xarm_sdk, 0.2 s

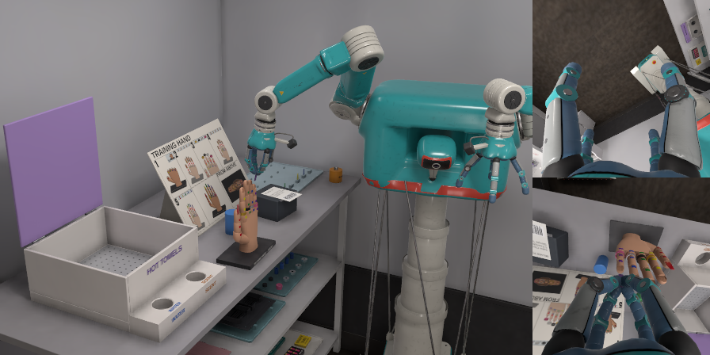R 290 -485 248, 0 -17 -99, 70 -70 12, 2, tips 0 -7 123, 7 0 123, 0 8 123, -7 0 123. L 488 148 348, 0 0 -100, 0 -100 0, 126, tips 0 73 123, 73 0 123, 0 -73 123, -73 0 123. Base. Camera 2011 64 921, -89 -27 -36, -29 96 0
right.set_servo_cartesian([290.0, -484.8, 248.3, 173.0, 6.7, 44.4])
right.set_gripper_position(11)
right.move_thumb(0.0, -7.4, 123.1)
right.move_index(6.6, 0.0, 123.4)
right.move_middle(0.0, 7.7, 122.6)
right.move_ring(-6.7, 0.0, 123.0)
left.set_servo_cartesian([488.2, 147.9, 348.3, 180.0, 0.1, 0.0])
left.set_gripper_position(850)
left.move_thumb(0.0, 72.7, 123.1)
left.move_index(72.8, 0.0, 123.1)
left.move_middle(0.0, -72.8, 123.1)
left.move_ring(-72.8, 0.0, 123.1)
base.move(0.0, 0.0, 0.0)

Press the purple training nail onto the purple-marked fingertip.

right.set_servo_cartesian([289.7, -484.1, 246.0, 173.5, 6.5, 47.9])
right.set_gripper_position(0)
right.move_thumb(0.0, -0.6, 119.4)
right.move_index(-3.4, -2.0, 118.5)
right.move_middle(-1.0, -2.4, 117.0)
right.move_ring(3.1, -2.0, 117.9)
left.set_servo_cartesian([488.5, 147.8, 348.3, 180.0, 0.1, 0.0])
base.move(-0.1, 0.0, 0.0)
